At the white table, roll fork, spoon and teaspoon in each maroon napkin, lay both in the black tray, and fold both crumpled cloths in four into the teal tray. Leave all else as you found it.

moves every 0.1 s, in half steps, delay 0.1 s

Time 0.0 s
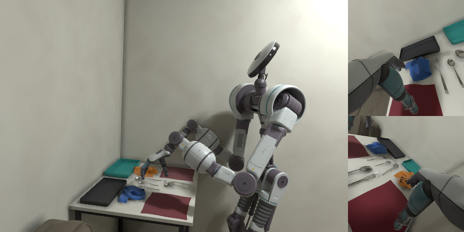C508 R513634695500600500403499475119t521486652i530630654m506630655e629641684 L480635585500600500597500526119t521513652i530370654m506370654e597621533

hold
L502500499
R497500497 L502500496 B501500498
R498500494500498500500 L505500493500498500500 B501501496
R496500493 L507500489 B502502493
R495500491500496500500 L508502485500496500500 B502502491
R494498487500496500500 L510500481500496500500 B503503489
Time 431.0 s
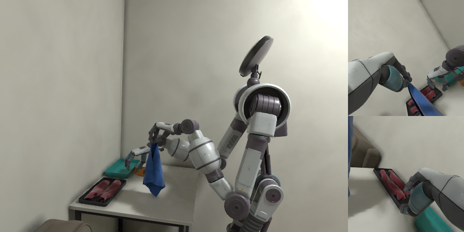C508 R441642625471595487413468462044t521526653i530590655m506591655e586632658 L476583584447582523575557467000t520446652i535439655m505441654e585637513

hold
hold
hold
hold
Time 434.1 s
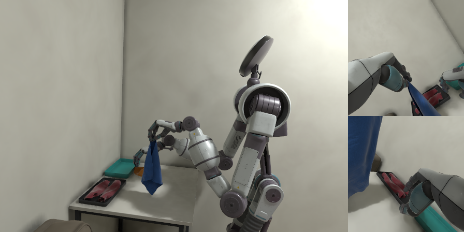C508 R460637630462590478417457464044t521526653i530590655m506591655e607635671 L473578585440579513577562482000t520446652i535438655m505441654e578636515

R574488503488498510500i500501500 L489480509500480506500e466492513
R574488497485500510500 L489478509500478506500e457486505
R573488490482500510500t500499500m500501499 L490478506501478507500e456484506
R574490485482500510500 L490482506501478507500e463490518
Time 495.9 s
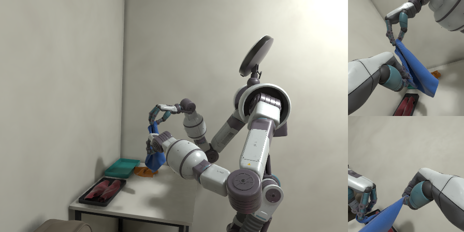C508 R472560602442579480426438473000t520549652i528565655m506564654e574624670 L475597576477582553533558425000t519445652i533439655m505440655e567587443

hold
hold
hold
hold
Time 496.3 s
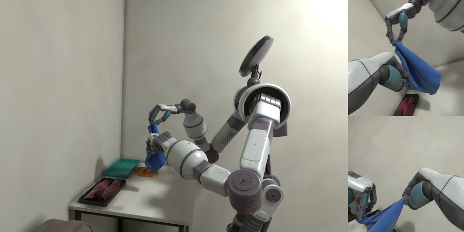C508 R472560602442579479426438474000t520549652i528565655m506564654e574624670 L475597576477582553533558425000t519445652i533439655m505440655e567587443

Lt504489496i496510496m501503497
Lt503501500i497499499m500495499
Lt503509501i497492500m500491501
Lt504511502i499487501m500492500
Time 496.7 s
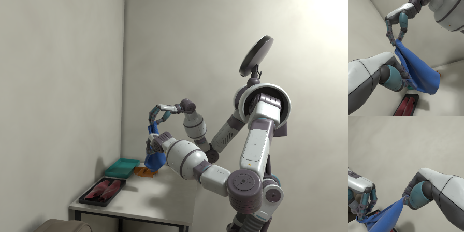C508 R472560602442579479426438474000t520549652i528565655m506564654e574624670 L475597576477582553533558425000t517444651i531437655m505436654e567587443

Lt505512502i498492499
Lt503506501m501498499
Lt501501500i499501499m501499500
Lt500501500i500500501m501498500
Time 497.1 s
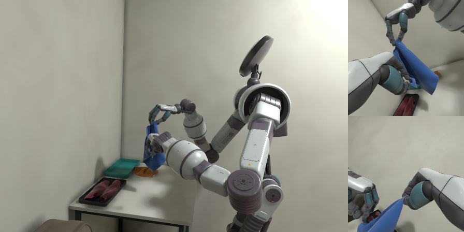C508 R472560602442579479426438474000t520549652i528565655m506564654e574624670 L475597576477582553533558425008t522456653i529427654m506430654e567587443

Lt499500500i501500500
Lt499502500i501498500m500496500
Lt499503500i500498500
hold
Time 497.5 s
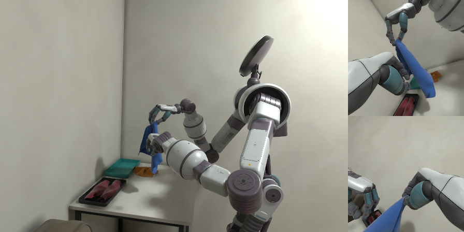C508 R472560602442579479426438474000t520549652i528565655m506564654e574624670 L475597576477582553533558425010t522457653i530427654m506427654e567587443

hold
Lt500502500i500498500m500498500
Lt500502500i500498500
Li500498500m500498500
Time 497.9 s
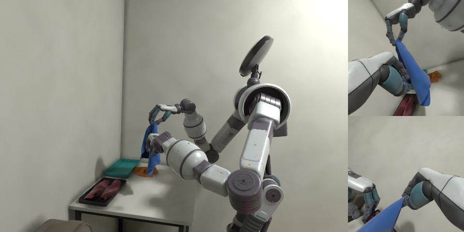C508 R472560602442579479426438474000t520549652i528565655m506564654e574624670 L475597576477582553533558425016t521460653i530424655m506424654e567587443

hold
Lt500502500i500498500m500498500
Lt500502500i500497500m500497500
Li500498500m500498500
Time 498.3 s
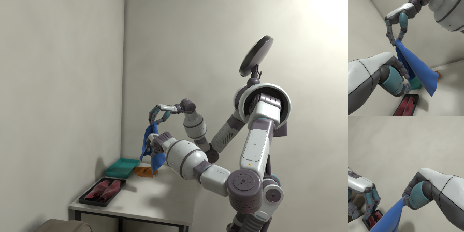C508 R472560602442579479426438474000t520549652i528565655m506564654e574624670 L475597576477582553533558425019t521462653i530423655m506423654e567587443

hold
Lt500502500i500499500m500499500
Li500498500m500498500
Lt500502500
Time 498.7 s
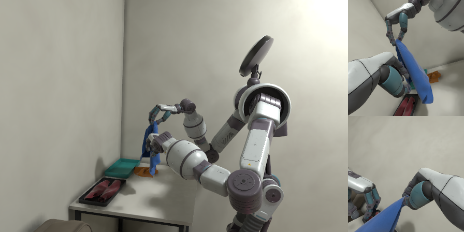C508 R472560602442579479426438474000t520549652i528565655m506564654e574624670 L475597576477582553533558425023t521463653i530421655m506421654e567587443

hold
hold
hold
hold
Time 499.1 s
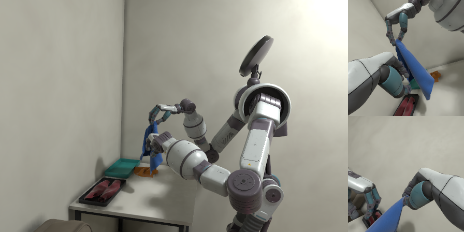C508 R472560602442579479426438474000t520549652i528565655m506564654e574624670 L475597576477582553533558425026t521465653i530419655m506419654e567587443

hold
hold
hold
R500486500500504503500 L508500485503494503500t501502500i500498500m500498500
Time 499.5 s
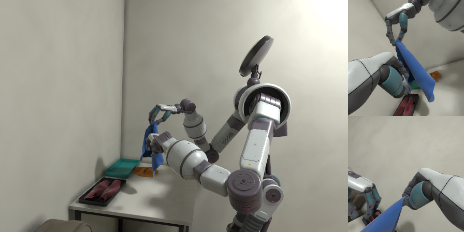C508 R472560602442579479426438474000t520549652i528565655m506564654e574624670 L475597576477582553533558425026t521465653i530419655m506419654e567587443

R499470498500510506500e476486502 L517498470507486505500t501501500i500499500m500499500
R499452496499514508500e463482497 L529494457511480507500t501504500i500496500m500496500
R499444498499518511500e457476499 L536492456514476507500t500501500i500499500m500499500
R499440498499520511500e453470500 L541490462514476507500t500504500i500496500m500496500
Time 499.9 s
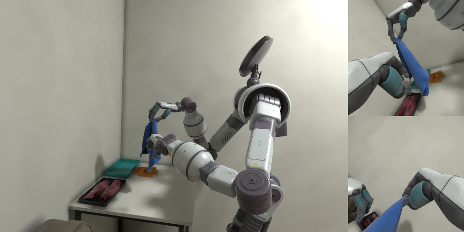C508 R472553602437576483427435479000t520549652i528565655m506564654e568621669 L478596569468578554539562432030t522467653i530417655m506417654e580583435

R497440500499520511500e449458517 L543486474513476510500t500501500i500499500m500499500e594530493
R494440500499518511500e449462504 L544484486512476511500t500504500i500496500m500496500e606572526
R494442500499518511500e449462499 L544484494512476511500t500501500i500499500m500499500
R496442498499518511500e448458500 L544478499512476511500t500504500i500496500m500496500
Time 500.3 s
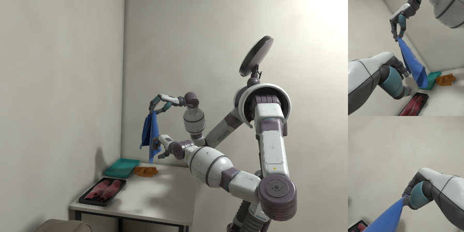C508 R471541602429570491430429490000t520549652i528565655m506564654e557613671 L486593564454570554545571446036t521470653i530414655m506414654e601595439

R496438498498520513500e443444517 L544472502512476514500t500501500i500499500m500499500
R496446498498518510500e450448509 L542472509510478512500t500504500i500496500m500496500
R497452500499516508500e454454505 L536474511508482509500
R497470500500510506500e471470503 L521484509505488506500t500503500
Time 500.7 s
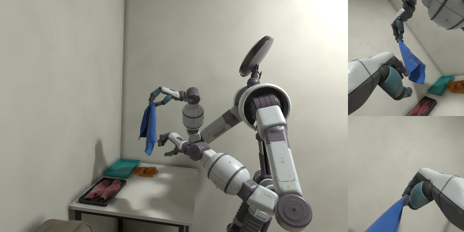C508 R470528602424565500435424500000t520549652i528565655m506564654e547602672 L495587565440562551546579460042t521473653i530411655m506411654e622616459

hold
L498502501500500500500
L497500500
hold
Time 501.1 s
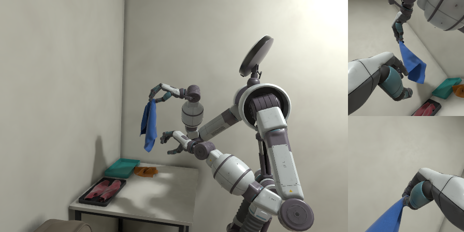C508 R469526602422563502437422502000t520549652i528565655m506564654e545601673 L496586566437560550547580462045t521474653i530409655m506409654e624618463

hold
hold
hold
hold
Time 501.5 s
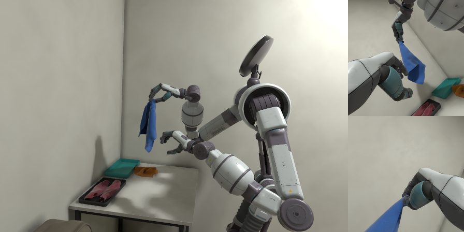C508 R469526603422563502437422502000t520549652i528565655m506564654e545601673 L496586566437560550546580462045t521475653i530409655m506409654e624618462

hold
hold
hold
hold
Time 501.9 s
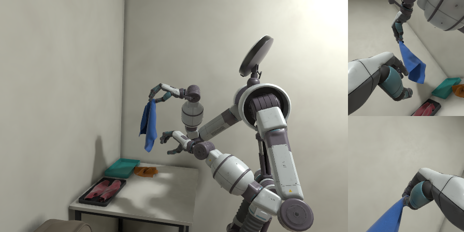C508 R469526602422563502437422502000t520549652i528565655m506564654e545601673 L496586566437560550547580462045t521475653i530409655m506409654e624618462

hold
hold
hold
hold
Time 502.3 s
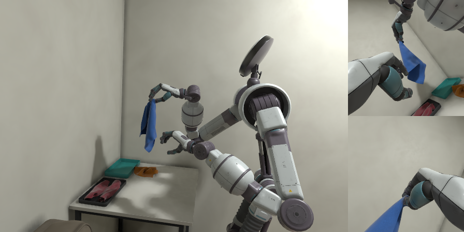C508 R469526602422563502437422502000t520549652i528565655m506564654e545601673 L496586566437560550547580462045t521475653i530409655m506409654e624618462

hold
hold
hold
hold
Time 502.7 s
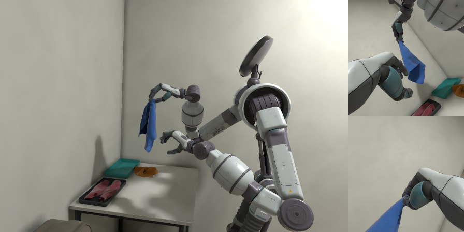C508 R469526602422563502437422502000t520549652i528565655m506564654e545601673 L496586566437560550547580462045t521475653i530409655m506409654e624618462

hold
hold
hold
hold
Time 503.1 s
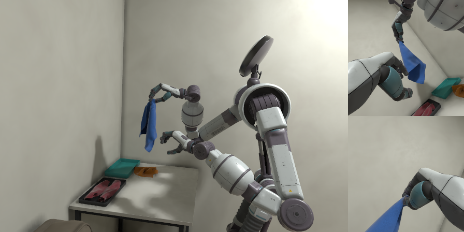C508 R469526602422563502437422502000t520549652i528565655m506564654e545601673 L496586566437560550547580462045t521475653i530409655m506409654e624618462

hold
hold
hold
hold
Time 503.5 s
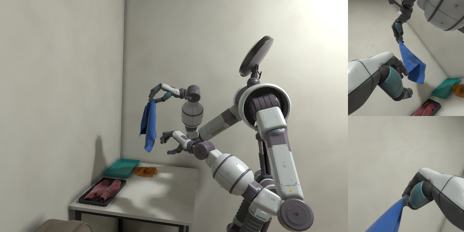C508 R469526602422563502437422502000t520549652i528565655m506564654e545601673 L496586566437560550547580462045t521475653i530409655m506409654e624618462

hold
hold
hold
hold
